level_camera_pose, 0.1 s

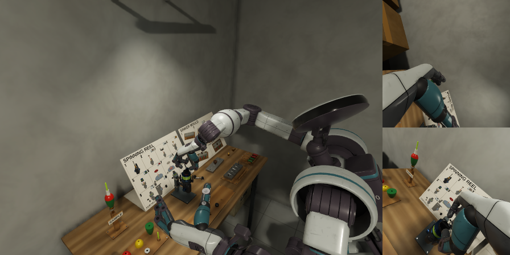R -43 626 861, 0 100 -1, -95 0 31, 20, tips 24 30 133, 25 86 135, 9 54 92. L -33 408 436, -14 -12 98, 97 -24 11, 119, tips 21 14 152, 30 -130 154, 6 -130 154. Base. Camera 817, -1 41 91, 100 3 0
R489657465500600499405500531020t500500500i500500500m500500500 L492602359486488598597476511119t500500500i500500500m500500500 B500500500

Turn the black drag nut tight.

R489656465500600499405500532021
